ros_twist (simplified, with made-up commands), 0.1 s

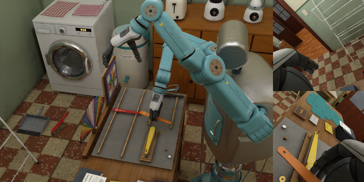R 372 -178 104, 0 2 -100, 61 79 2, 18, tips 15 29 124, 24 62 125, 7 62 126. L 534 51 636, 0 0 -100, -100 0 0, 96, tips 15 12 123, 21 -106 124, 4 -106 125. Base. Camera 574 944 1225, -7 -77 -63, -99 12 -4

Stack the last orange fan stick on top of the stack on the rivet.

right_twist: {linear: {x: 0.083, y: 0.077, z: -0.001}, angular: {x: -0.04, y: -0.03, z: -1.26}}
right_gripper: {position: 0.003}
right_thumb: {thumb_x: 0.000, thumb_y: 0.000, thumb_z: 0.000}
right_index: {index_x: 0.000, index_y: 0.000, index_z: 0.000}
right_middle: {middle_x: 0.000, middle_y: 0.000, middle_z: 0.000}
left_twist: {linear: {x: 0.000, y: 0.000, z: 0.000}, angular: {x: 0.00, y: 0.00, z: 0.00}}
left_gripper: {position: 0.096}
left_thumb: {thumb_x: 0.000, thumb_y: 0.000, thumb_z: 0.000}
left_index: {index_x: 0.000, index_y: 0.000, index_z: 0.000}
left_middle: {middle_x: 0.000, middle_y: 0.000, middle_z: 0.000}
cmd_vel: {linear: {x: 0.000, y: 0.000}, angular: {z: 0.00}}
